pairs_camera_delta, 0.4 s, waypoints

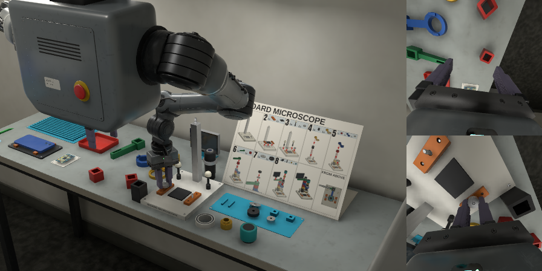R -131 159 1669, 2 90 44, -89 22 -41, 23. L -353 12 1750, 2 90 44, -57 37 -73, 94. Base. Camera 914, -2 -90 -44

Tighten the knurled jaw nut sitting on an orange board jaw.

R: position x=+4 y=+0 z=+0 rotation rx=+0.7 ry=+32.0 rz=+15.7 grip=+11 | L: position x=+0 y=+0 z=+0 | base forward=+0 left=+0 turn_left=+0.0
